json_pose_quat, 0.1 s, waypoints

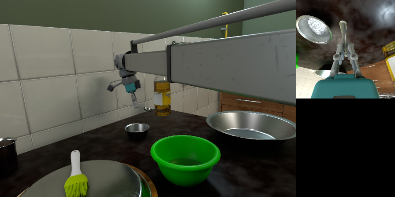R 446 -1005 867, -19 9 -98, -8 -99 -8, 5. Camera 393 -200 1076, -1 -98 -22, -100 2 -5
{"arm": {"position": [0.446, -1.005, 0.867], "rotation": [0.044, -0.994, 0.037, 0.097], "gripper": 0.005}}

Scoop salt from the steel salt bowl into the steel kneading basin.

{"arm": {"position": [0.462, -0.981, 0.864], "rotation": [0.063, -0.984, 0.169, -0.006], "gripper": 0.000}}
